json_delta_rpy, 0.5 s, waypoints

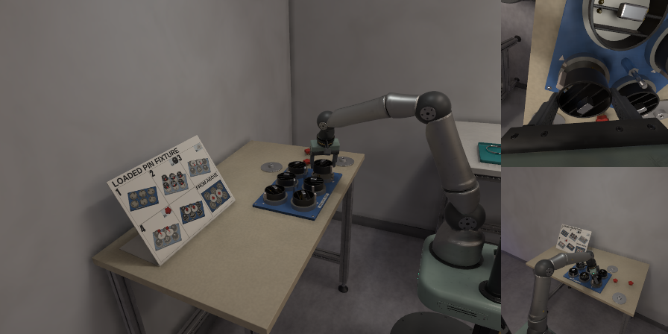R 557 -115 75, 14 -26 -96, 88 48 0, 80. Base. Camera 162 1132 699, 47 -77 -43, -87 -48 -8

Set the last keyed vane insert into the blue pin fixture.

{"arm": {"position": {"x": 0.1, "y": 0.4, "z": -5.8}, "rotation": {"roll": 0.0, "pitch": 0.0, "yaw": 0.1}, "grip": 0.63}}
